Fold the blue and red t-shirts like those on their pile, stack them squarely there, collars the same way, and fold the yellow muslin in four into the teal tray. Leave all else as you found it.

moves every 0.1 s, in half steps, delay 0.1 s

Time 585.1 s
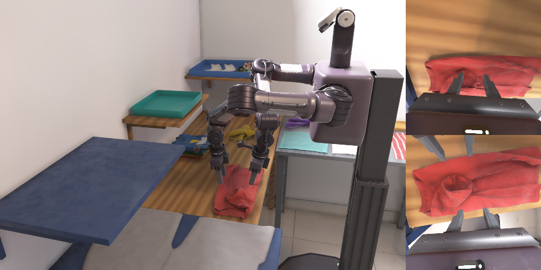C522 R552690575484597516533490594046e569583628 L520690582513599507528490595046e535581518

R499502490500496500500 L504502507500504500500
hold
hold
hold
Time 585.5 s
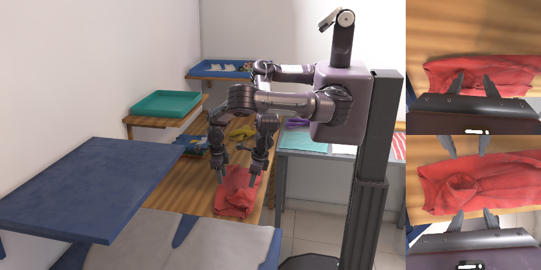C522 R552690573484597516530489595046e569584624 L521690583513599507530490595046e535581519

B500501500
B500507500
B500519500
B500533499
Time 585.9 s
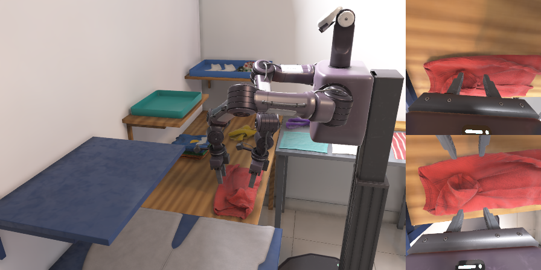C522 R551690572483597516530490595046e568584623 L520690582513599506530490595046e535581518

B500543499
B500548499
B501549499
B501545499
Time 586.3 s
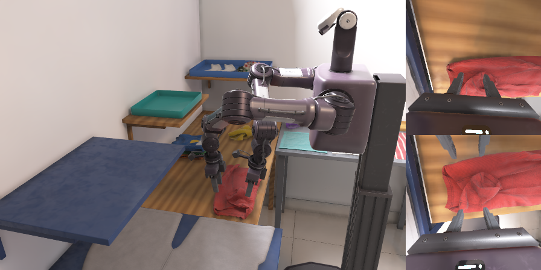C522 R545690553484597516530489595046e563584607 L514690563513599507530489595046e530581502

B500537499
B500526499
B500512499
hold
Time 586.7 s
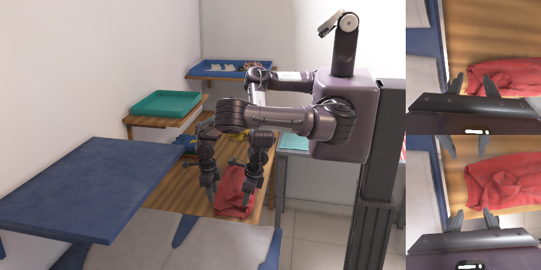C522 R541690539484597516531489595046e558584592 L510690549513599507531489595046e524581486

L504498505
hold
hold
hold
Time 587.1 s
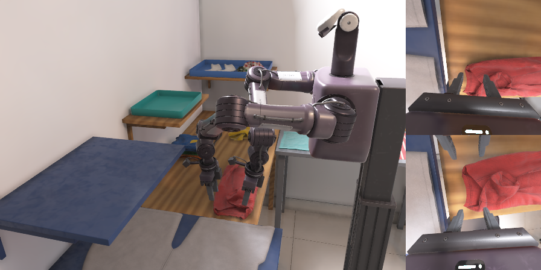C522 R541690541484597516531490595046e558584591 L510690551513599506531490595046e524581486

hold
hold
hold
R503504501 L503504501
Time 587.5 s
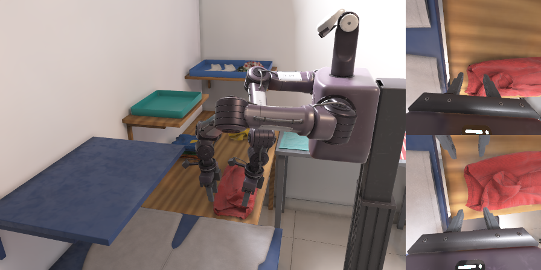C522 R541690540484597516531490595046e558584591 L510690550513599507531489595046e524581486

R502512499 L504512499
R501520497501500502500 L503520497499500498500
R501524497 L505526496
R501530497501498502500e499530496 L505532496
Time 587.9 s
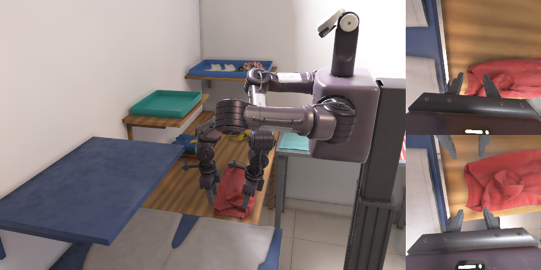C522 R541694540483597516531490595046e558586590 L510694549514599507531489595046e524583486

R503534497501498502500e500544500 L505534496499500498500e496514508
R503536497501500504500e501544497 L506536498e497522511
R501536497e501542497 L506536498e497530509
R501534497e503542501 L505534496497500499500e501538508
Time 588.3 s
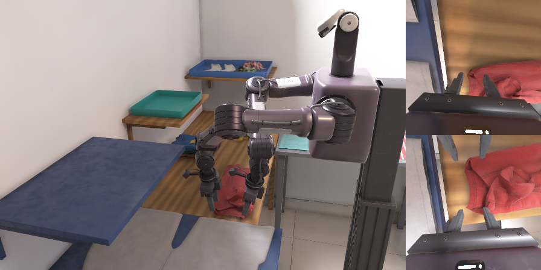C522 R541702539481597517530489595046e558594588 L511702549515599506530489595046e524587488

R501528497499500503500e504532499 L503526497e499536503
R501520497e503520495 L504520499
R504514499 L504514499500498500500
hold
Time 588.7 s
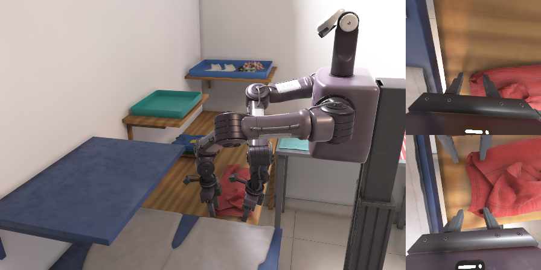C522 R541707538480597517530490595046e559600588 L511708548516599505530490595046e524594488

R503500501 L503500501500500500500
hold
hold
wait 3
R501502502 L504502501
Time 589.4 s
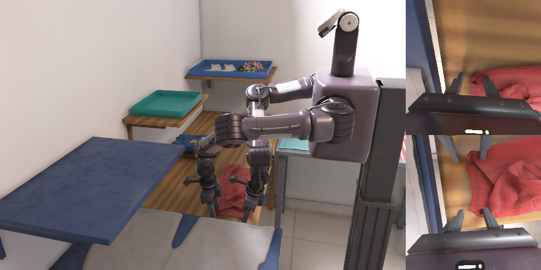C522 R541708538480597516530490595046e559601588 L511708548516599506530490595046e524594488

L504504501
L504506501
R503500501 L503506501
R503502501 L503506501
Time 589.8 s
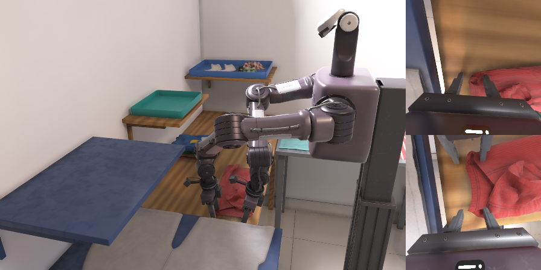C522 R540708538480597516530490595046e559601588 L512709548516599506530490595046e524595489

L504506501
hold
R501502504500500500484 L505506503500500500484
R503502510 L507506508
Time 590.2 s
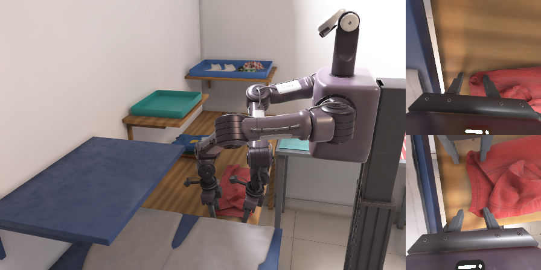C522 R541709538480597516530490595046e559601588 L512710548516599505530490595046e524595489

R504500513 L508504512
hold
R504498505501500502490 L509504514
R505498509501500502490 L509502514503502497482
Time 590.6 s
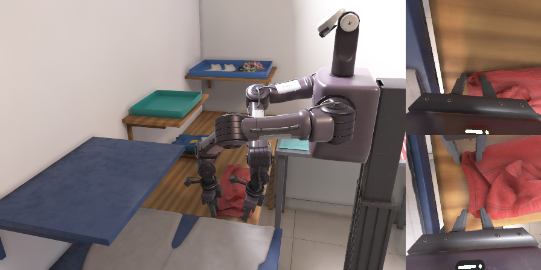C522 R541709540480597517530490595023e559601589 L512710549515599505530491595031e524596490

R506500511500500500495 L509502514
R502502508 L506504504500500500500
R502502506500500500492 L506504504500500500491
R503500510500500500492 L507504510500500500491
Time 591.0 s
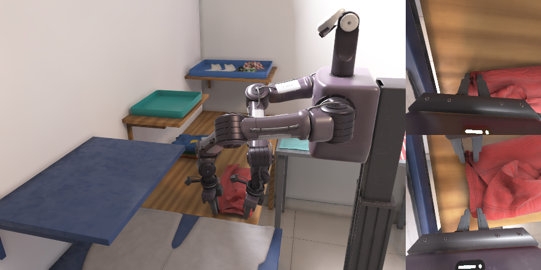C522 R541709541480597517530490595010e559601590 L513710551516598506530489595011e524596491

R504500511500500500495 L506506511
R503502510 L504504507
hold
hold
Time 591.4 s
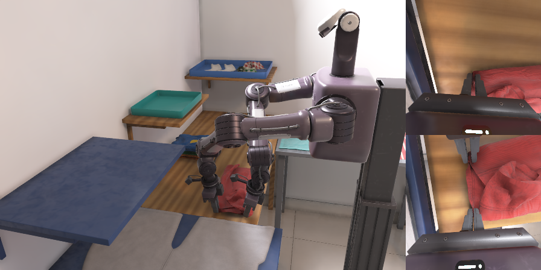C522 R542709543480596517530490595002e558601591 L513710553516599506530490595007e524596493

hold
R503504503
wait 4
R503498503 L504498501
R504490505 L504490501
R504480505499500498500 L503480503501498502495
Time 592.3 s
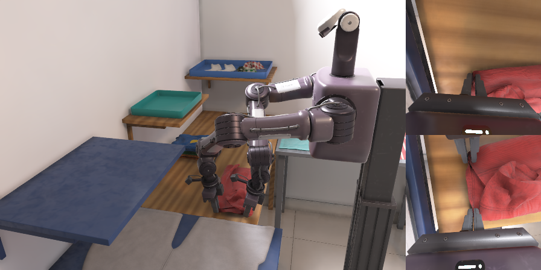C522 R542709543480596517530490595002e558601592 L513709553516598506530490595007e524596493

R506470506 L503470503
R507464508499500498500 L504464505499500503500
R506460511497500499500 L504458507
R507460515496500499500 L506458511497500503500
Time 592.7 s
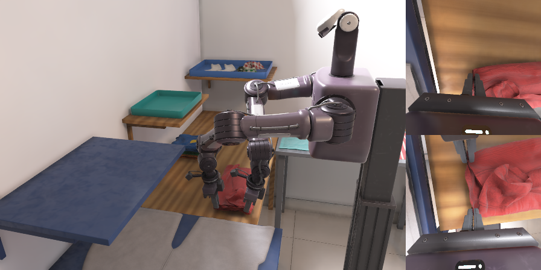C522 R542704544481597516530490595002e558597595 L513704553515599506530490595004e524593491

R507460515496500501500 L504460513494500502500
R507462517496500501500 L506462519
R508462518494500502500 L507462521496500501500
R509466522494500502500 L507466521494500502500
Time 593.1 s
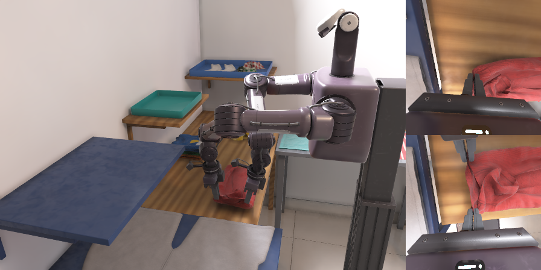C522 R543695547481597513530493595002e558592602 L514695556514599503530493595004e524588493

R509468522494500502500 L506468525492500502500
R509472527492500502500 L509470527492500502500
R509474529492500502500 L509472529492500502500
R510476526492500502500 L507476527492500502500
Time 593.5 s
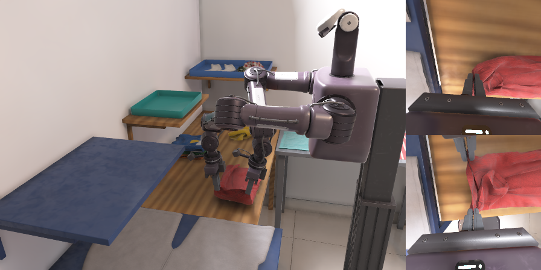C522 R545688552479597508530498595002e560588611 L515688561513599498530498595004e525585499

R510480524494500502500 L508480525492500502500
R509486520496500501500 L507486521
R506492513 L504490513496500501500
R504496505498500501500 L502494506
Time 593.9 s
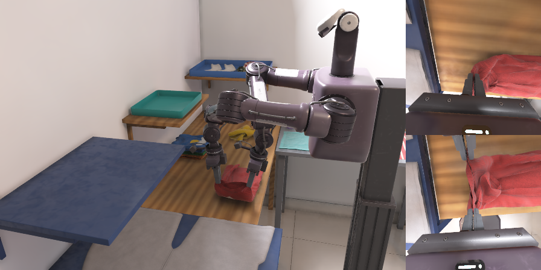C522 R546684558478597504530503595002e563585621 L516684567511599494530503595004e526583507

hold
hold
hold
hold
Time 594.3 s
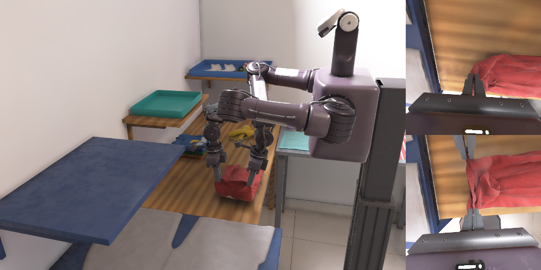C522 R547683559478597503530504595002e563585622 L516684568511599493530504595004e527582508

hold
L503498497
hold
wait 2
B500497500
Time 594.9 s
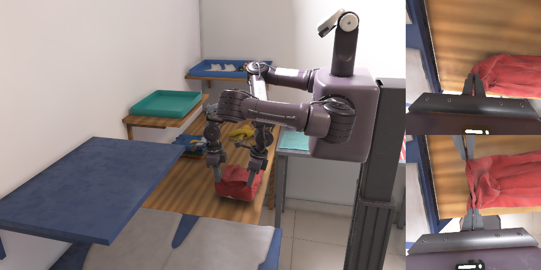C522 R547684559478597503530504595002e563585622 L516684568511599493530504595004e527582508

B500488500
B500476501
B500464501
B500454500
